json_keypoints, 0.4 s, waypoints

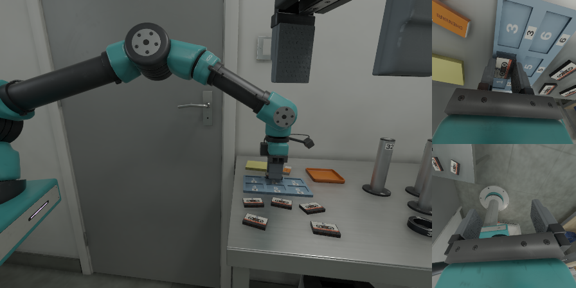R 603 -291 300, 0 0 -100, 0 -100 0, 94. L 802 98 33, 0 0 -100, -37 -93 0, 32. Camera 478 -425 280, 24 94 -26, 97 -25 0
{"right": {"points": [602.6, -290.6, 419.7, 602.6, -233.6, 299.7, 602.6, -347.6, 299.7]}, "left": {"points": [801.9, 98.0, 153.0, 792.4, 74.2, 32.9, 811.9, 122.7, 33.1]}}

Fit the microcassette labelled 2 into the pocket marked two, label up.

{"left": {"points": [801.4, 98.6, 141.2, 792.7, 76.5, 21.1, 810.8, 121.4, 21.3]}}
